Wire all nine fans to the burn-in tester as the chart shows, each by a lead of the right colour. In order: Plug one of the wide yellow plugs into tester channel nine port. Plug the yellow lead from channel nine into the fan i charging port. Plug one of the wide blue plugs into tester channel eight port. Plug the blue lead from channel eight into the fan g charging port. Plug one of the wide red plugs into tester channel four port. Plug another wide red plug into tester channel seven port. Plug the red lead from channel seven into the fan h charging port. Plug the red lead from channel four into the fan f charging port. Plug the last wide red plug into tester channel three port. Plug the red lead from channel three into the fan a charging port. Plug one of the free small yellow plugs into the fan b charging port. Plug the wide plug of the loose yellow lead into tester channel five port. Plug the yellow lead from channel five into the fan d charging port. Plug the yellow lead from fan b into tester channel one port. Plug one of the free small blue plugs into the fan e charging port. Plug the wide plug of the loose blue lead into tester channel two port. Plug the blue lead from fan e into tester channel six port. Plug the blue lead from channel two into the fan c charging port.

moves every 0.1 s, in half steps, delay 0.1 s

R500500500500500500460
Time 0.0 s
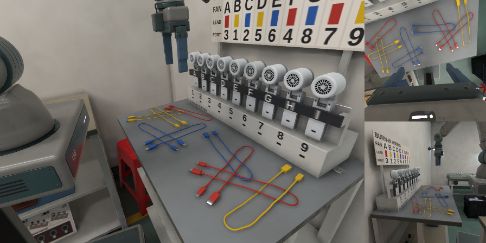C528 R495524374500600500531500405110e425417350

R510508496500500497460
R525518488501498493460
R549536478504496487460
R573550471508494483462
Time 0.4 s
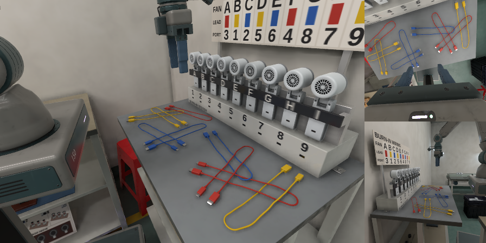C528 R499526373503600501532500405049e427417350

R587560465510492479500
R593564462510490476500
R593564462508490474500
R594564463511492474500
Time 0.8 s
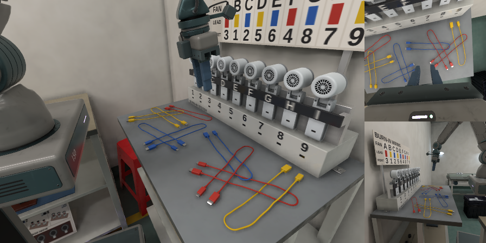C528 R516539366517598508538501407026e439421351

R596564465511492474500
R596564462511492474500
R596562462511492474500
R594562463511492474500
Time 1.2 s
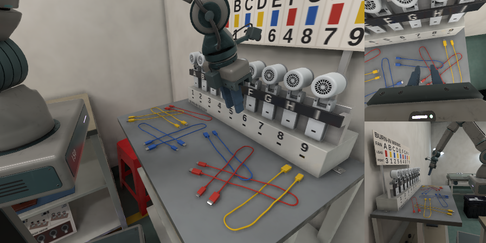C528 R535552359533593516543500410026e455429344

R594562463512492476500
R593564465511492477500
R586568466511492480500
R577572469510494484500
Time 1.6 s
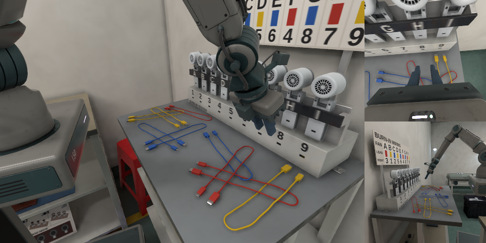C528 R553565351545586524548500412026e471444324

R562568474506496489500
R546558481
R528542491501500496500
R517526494
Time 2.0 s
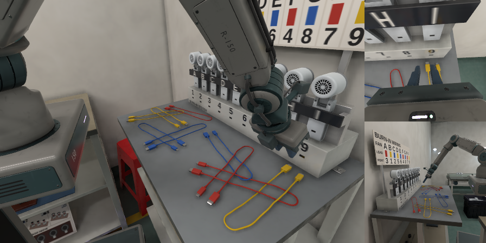C528 R564578346549582528550500413026e480461311

R508512497
R503504500
hold
hold
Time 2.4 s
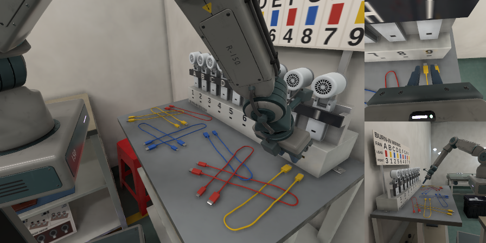C528 R566581346550582528549500413026e482466309

hold
R500514500500498500500
R500530500500496500500
R499546499500496500500
R499546499500496500500
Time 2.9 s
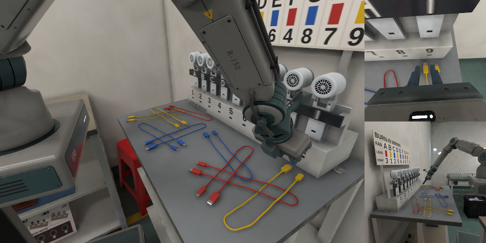C528 R566583346550582529551500414026e483468308

R497536500
R500522500
R500512500
R500508500
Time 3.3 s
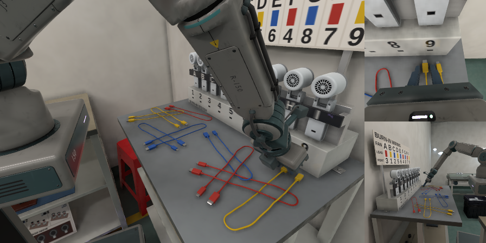C528 R566591346549582530552500415026e485474306

R500506500
R500508500
hold
hold
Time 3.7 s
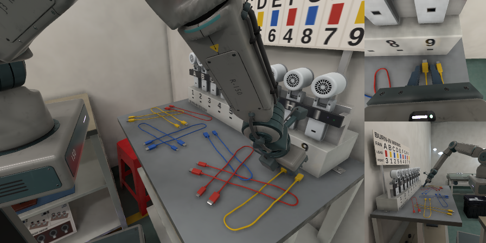C528 R566591346549582530552500415026e485475306

R500508500499500501474
hold
hold
hold
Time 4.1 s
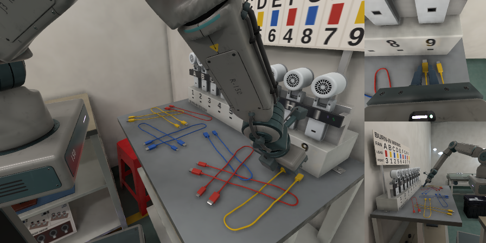C528 R565591346549582530552500415015e486475306

R501508499500500500500
hold
hold
R501490499
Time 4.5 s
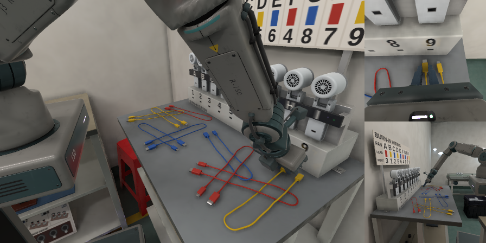C528 R565591346549582530552500415015e485475305

R501470499
R500440500
R494424497
R487432490500502500500
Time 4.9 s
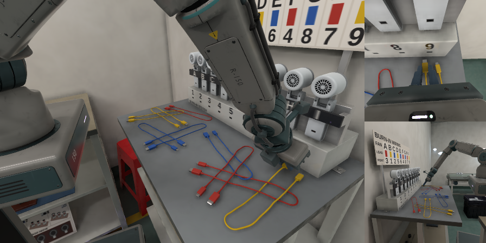C528 R566586346549582530552500415015e484470307

R479452482500504500500
R471476475501506501500
R470492474501508501500
R487516485
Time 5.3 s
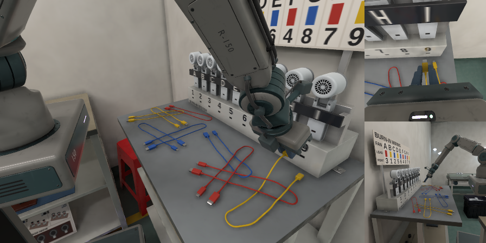C528 R562575342550582529550500413015e478461306

R511530500500504500500
R530536512
R534528517
R527514515
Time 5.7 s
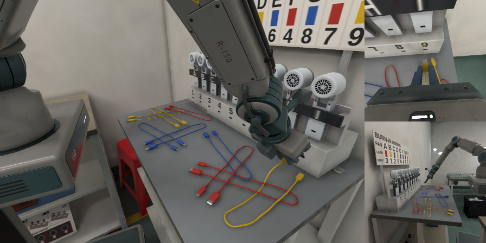C528 R563580341550582527547501412015e480464305

R517504508
R507500504
hold
hold
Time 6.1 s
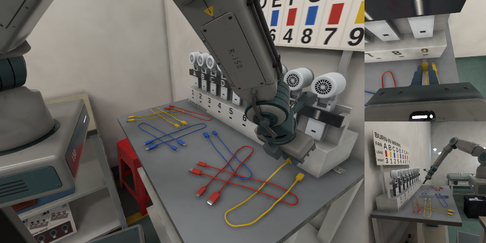C528 R567582344550582527547500412015e482467308

hold
hold
R509500503
R517502503500502500500
R517504503
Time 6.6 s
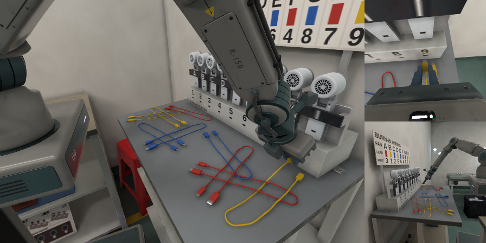C528 R568582344551582527547500412015e483467309

R513504504
R510502504
R513502507
R521502510
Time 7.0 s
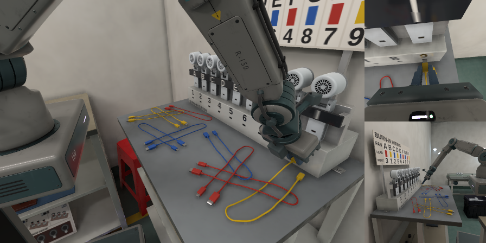C528 R570583345551582527546500411015e484468311

R526500514
R524500512499500499500
hold
R514500505
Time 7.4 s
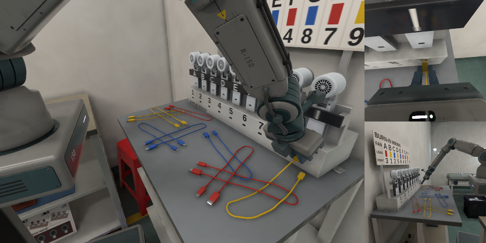C528 R572583346550583526547500412015e486469314

R513500507
hold
R509500506
R501500501
R497500500
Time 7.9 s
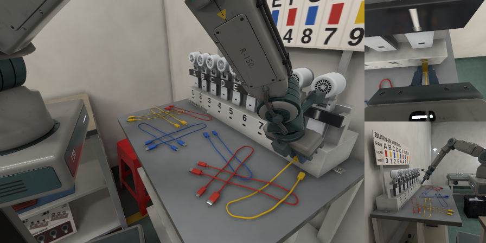C528 R572583346550583526546500411015e486469315

R496500499
hold
hold
hold
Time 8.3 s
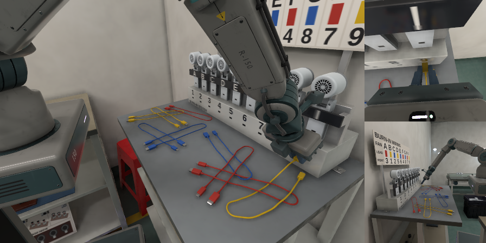C528 R572583346551582526546500411015e485469313

R497500500500500500511
hold
hold
hold
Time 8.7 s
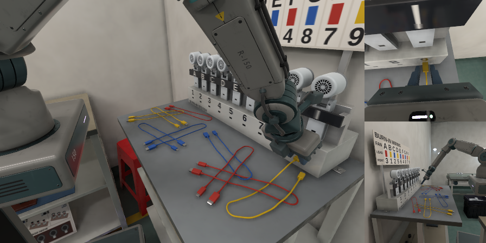C528 R572583346551582526546500411026e485469313

R499498499
R489488494
R477474489
R463456481
R456446477500498500500
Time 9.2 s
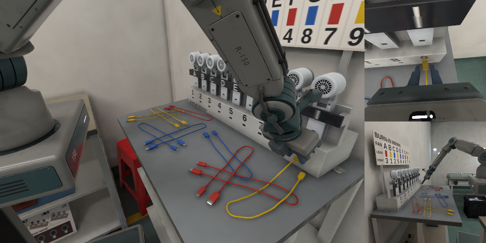C528 R570580345551582526546500411026e483466312

R457446475500496500500
R469458478501492501490
R493482482501482501500
R515506484500470500500
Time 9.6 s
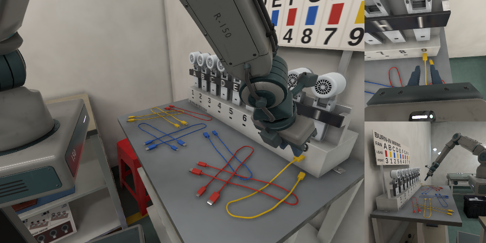C528 R562570340550582528548500412024e475457306

R531530483500464500500
R532542484500464500500
R522546488500476500500
R511542494500488500500
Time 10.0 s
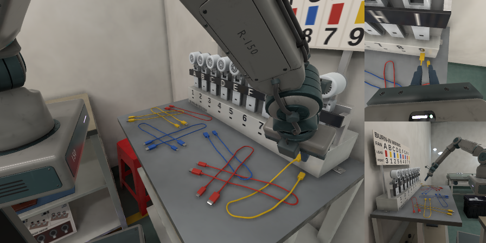C528 R566574337543582538567500425016e478467298

R504530501
R501520501
hold
hold
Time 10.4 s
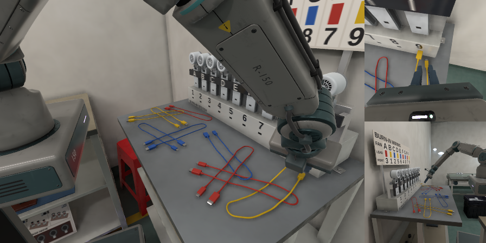C528 R568581336541582540571500429016e480474296

hold
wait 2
R500508494500496500507
R501518490500492500500
R510532498
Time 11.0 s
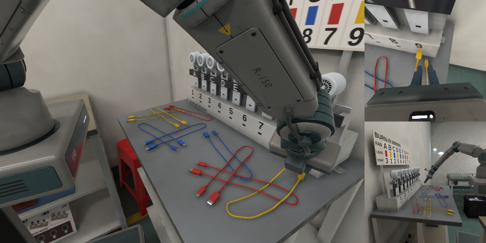C528 R568582336540582541571500430023e480475295

R519540512
R519542521
R517534517
R510520507
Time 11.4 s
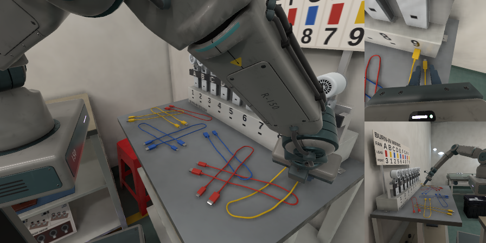C528 R571589337539582542573500432023e483483296

R504510504
R501504501
R501504501500500500477
hold
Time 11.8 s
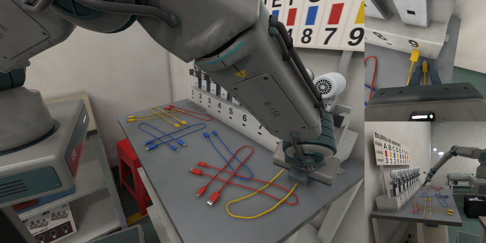C528 R572592338539582542573500432023e485485297

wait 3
R500504500500500500500
hold
hold
R491494492e493484499
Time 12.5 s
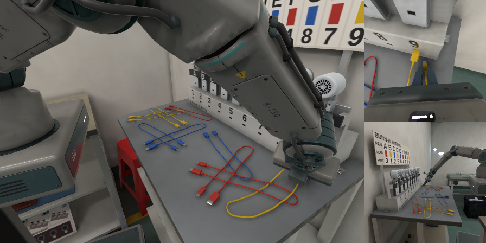C528 R572592338539582542573500432011e485485297

R481478482
R479444479
R477418483500504500500
R470406493500514500500
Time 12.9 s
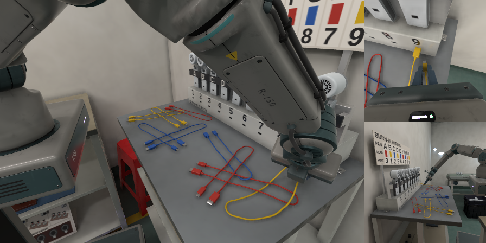C528 R569585335540582542573500431011e482480295

R460410506500526500500
R475418523500534500500
R499430535501536501500
R522452544501532501500
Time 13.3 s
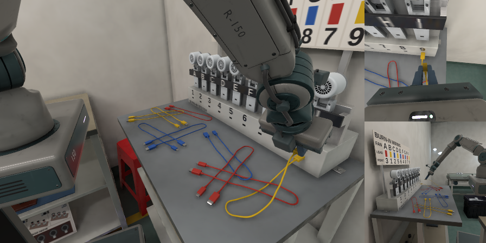C528 R563567337547582534559500419011e474460299

R532474539500524500500
R537498531499514499500
R537516522
R530518515
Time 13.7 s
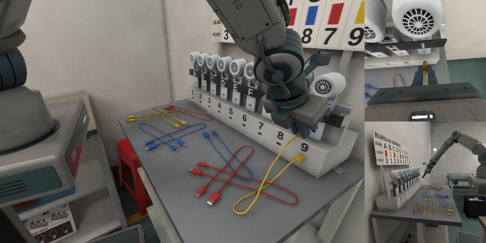C528 R570563344551582527546500411011e476453314

R517510508
R509500506
hold
hold
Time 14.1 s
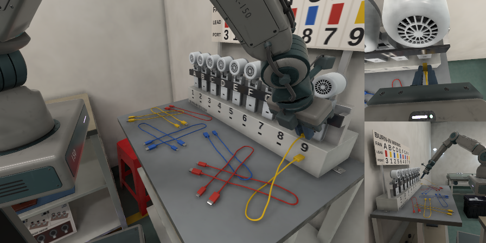C528 R573565346551582527546500411011e479457317

hold
hold
R504498501
R510494504
R516498507
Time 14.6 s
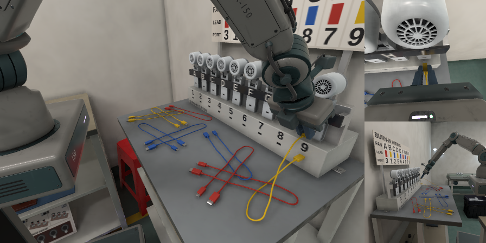C528 R574564346551582527546500411011e479457317

R519504510
R523506511
R523500511
R523500511
